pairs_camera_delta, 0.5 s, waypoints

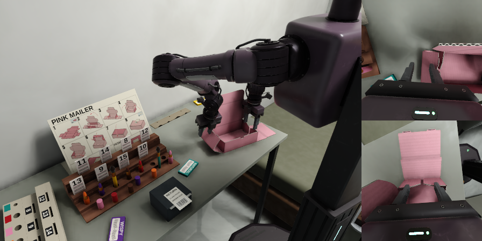R 362 16 1333, 1 83 55, 46 49 -74, 65. L 117 58 1238, -11 65 75, 91 -24 34, 40. Base. Camera 1606, -1 -84 -55

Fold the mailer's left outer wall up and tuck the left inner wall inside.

R: position x=+3 y=+10 z=+4 rotation rx=-0.3 ry=+0.1 rz=-0.3 grip=+1 | L: position x=+40 y=-21 z=+20 rotation rx=+12.4 ry=-3.1 rz=+4.2 grip=+22
